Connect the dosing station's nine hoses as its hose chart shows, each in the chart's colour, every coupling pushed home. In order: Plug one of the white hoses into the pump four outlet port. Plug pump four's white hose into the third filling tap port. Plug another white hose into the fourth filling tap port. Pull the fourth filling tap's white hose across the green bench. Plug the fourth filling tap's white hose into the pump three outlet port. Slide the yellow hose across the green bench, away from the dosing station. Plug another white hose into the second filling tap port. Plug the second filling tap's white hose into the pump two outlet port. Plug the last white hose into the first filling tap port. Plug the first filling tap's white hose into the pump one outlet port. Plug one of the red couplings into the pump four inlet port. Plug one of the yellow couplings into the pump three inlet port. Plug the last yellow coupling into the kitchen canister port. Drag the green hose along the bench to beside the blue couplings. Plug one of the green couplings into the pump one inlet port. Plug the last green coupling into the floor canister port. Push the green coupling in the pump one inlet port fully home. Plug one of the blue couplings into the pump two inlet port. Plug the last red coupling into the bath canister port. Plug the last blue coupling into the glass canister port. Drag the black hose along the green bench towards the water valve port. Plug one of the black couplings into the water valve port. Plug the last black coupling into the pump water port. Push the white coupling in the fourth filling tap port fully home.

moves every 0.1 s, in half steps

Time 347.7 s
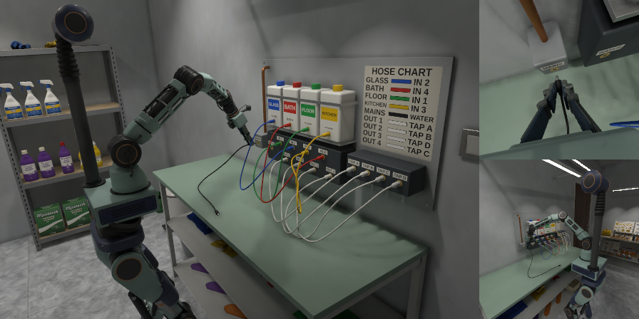C518 R511616673542587524551499414015e452525578

R519502513
R517500511
R514500509
R514500509500498498500
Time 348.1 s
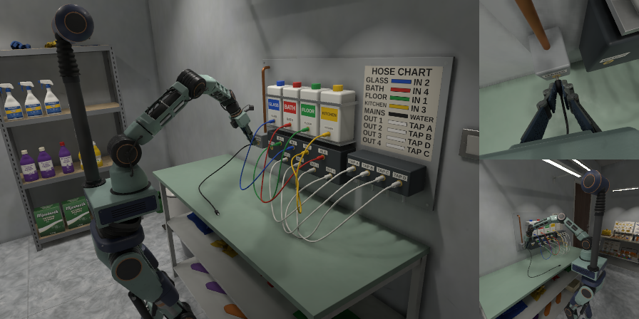C518 R514617675542588524551499414015e454528580

hold
hold
hold
R514498509498500502500
R521496513496500506500
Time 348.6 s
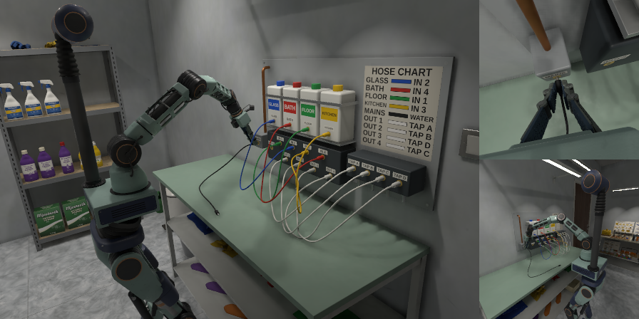C518 R515617676541588523552498415015e454530582

R523498513
R521500513
R523502513506500494500
R523502513508500492500
